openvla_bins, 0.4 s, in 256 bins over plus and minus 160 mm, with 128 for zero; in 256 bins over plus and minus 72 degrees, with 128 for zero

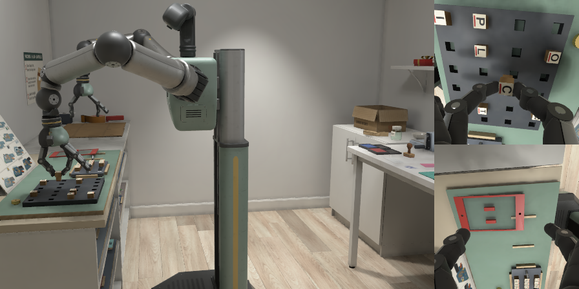R -629 -146 2120, 1 98 19, 99 -4 16, 100, tips 0 -59 145, 23 101 130, 0 58 147, -23 102 129. L -516 86 1444, 6 98 19, -99 9 -14, 13, tips 0 16 144, 23 -97 134, 0 -15 146, -23 -95 136. Base. Camera 454, 0 -98 -19

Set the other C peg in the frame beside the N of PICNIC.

128 128 128 128 128 128 202 128 128 128 128 128 128 128 128 128 128 128 128 139 112 197 128 128 128 1 128 128 128 128 133 131 128 128 128 128 131 130 128 128 128
